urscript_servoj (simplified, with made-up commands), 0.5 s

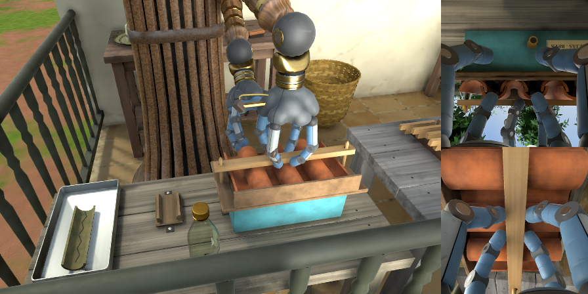R joints -67 49 78 47 -53 -65 -117, 629 206 165, 9 0 -100, -70 71 -6, 38, tips 0 -28 178, 30 3 178, 3 29 178, -26 -2 178. L joints 9 -28 -13 95 -19 -17 -31, 496 172 113, 78 0 -63, -45 71 -55, 85, tips 0 52 179, 52 0 179, 0 -52 179, -52 0 179. Torso joints 625. Camera 1202 -33 655, -79 12 -60, 17 99 -3
right: servoj([-1.1700, 0.8500, 1.3625, 0.8169, -0.9262, -1.1423, -2.0358])
right: rq_move(206)
right: set_thumb([0.000, -0.028, 0.178])
right: set_index([0.030, 0.003, 0.178])
right: set_middle([0.003, 0.029, 0.178])
right: set_ring([-0.026, -0.002, 0.178])
left: servoj([0.1631, -0.4877, -0.2238, 1.6585, -0.3248, -0.3014, -0.5365])
left: rq_move(144)
left: set_thumb([0.000, 0.052, 0.179])
left: set_index([0.052, 0.000, 0.179])
left: set_middle([0.000, -0.052, 0.179])
left: set_ring([-0.052, 0.000, 0.179])
set_torso([0.625])

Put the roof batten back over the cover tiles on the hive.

right: servoj([-1.1674, 0.8498, 1.3626, 0.8127, -0.9271, -1.1410, -2.0335])
right: rq_move(173)
right: set_thumb([0.000, -0.040, 0.178])
right: set_index([0.041, 0.000, 0.178])
right: set_middle([0.000, 0.042, 0.179])
right: set_ring([-0.044, 0.000, 0.178])
left: servoj([0.1605, -0.4866, -0.2222, 1.6587, -0.3226, -0.3031, -0.5373])
left: set_index([0.052, 0.000, 0.178])
